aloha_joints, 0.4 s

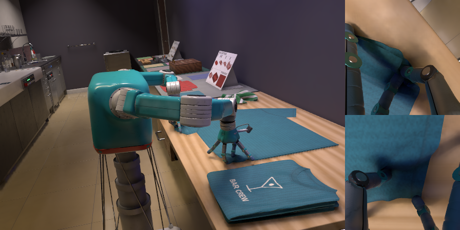R joints 71 76 -75 117 -93 76 13, 409 -313 813, 0 0 -100, -72 -70 0, 44, tips 0 -29 123, 95 0 110, 0 29 123, -93 0 111. L joints 69 53 -71 138 -103 91 -83, 293 170 813, 0 1 -100, -100 1 0, 0, tips 0 6 121, 83 0 119, 0 -6 121, -75 0 122. Torso joints 357. Base. Camera 22 -1403 1357, 15 95 -29, 98 -19 -11
[1.201, 0.919, -1.237, 2.402, -1.794, 1.588, -1.441, 0.00, 0.000, 0.006, 0.121, 0.083, 0.000, 0.119, 0.000, -0.006, 0.121, -0.075, 0.000, 0.122, 1.232, 1.318, -1.314, 2.048, -1.631, 1.329, 0.229, 0.35, 0.000, -0.029, 0.123, 0.095, 0.000, 0.110, 0.000, 0.029, 0.123, -0.093, 0.000, 0.111, 0.357, 0.000, 0.000, 0.000]

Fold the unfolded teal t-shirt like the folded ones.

[1.201, 0.919, -1.237, 2.401, -1.793, 1.588, -1.441, 0.00, 0.000, -0.018, 0.101, 0.085, 0.000, 0.118, 0.000, 0.027, 0.089, -0.075, 0.000, 0.121, 1.227, 1.315, -1.317, 2.048, -1.633, 1.325, 0.229, 0.36, 0.000, -0.031, 0.123, 0.097, 0.000, 0.109, 0.000, 0.030, 0.125, -0.097, 0.000, 0.108, 0.357, 0.000, 0.000, 0.000]
